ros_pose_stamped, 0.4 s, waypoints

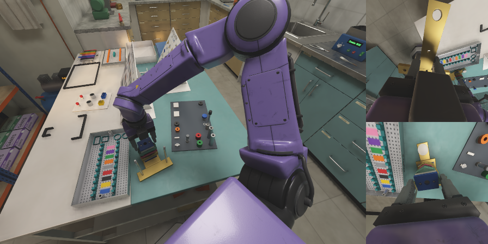R 448 -137 119, -1 1 -100, -17 -99 -1, 65. L 521 319 316, 0 0 -100, 51 -86 0, 34. Base. Head -40 49. Camera 110 -50 600, 51 -42 -75, -64 -77 0
right_pose: {position: {x: 0.4484, y: -0.1371, z: 0.1189}, orientation: {x: -0.996, y: 0.086, z: 0.006, w: 0.003}}
right_gripper: {position: 0.0647}
left_pose: {position: {x: 0.5212, y: 0.3185, z: 0.3157}, orientation: {x: -0.964, y: -0.265, z: 0.001, w: 0.000}}
left_gripper: {position: 0.0336}
base: {forward: 0.0000, left: 0.0000, turn_left: 0.000}
head: {pan: -0.698, tilt: 0.850}

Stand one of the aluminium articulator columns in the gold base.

right_pose: {position: {x: 0.4478, y: -0.1397, z: 0.1315}, orientation: {x: -0.996, y: 0.086, z: 0.006, w: 0.003}}
right_gripper: {position: 0.0701}
left_pose: {position: {x: 0.5210, y: 0.3184, z: 0.3166}, orientation: {x: -0.964, y: -0.265, z: 0.001, w: 0.000}}
left_gripper: {position: 0.0255}
head: {pan: -0.696, tilt: 0.850}
